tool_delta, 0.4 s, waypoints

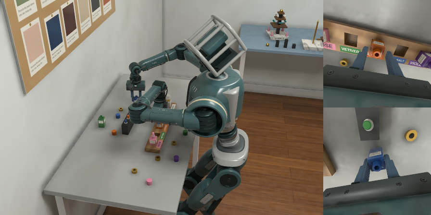R -158 1142 1886, 0 100 -1, -100 0 4, 34. L -16 1130 1649, 0 100 -1, 22 1 98, 44. Base. Camera 1208, 0 54 84, 100 0 0

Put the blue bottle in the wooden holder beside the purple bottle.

R547450441500499506466 L506444449500500447497 B500500500
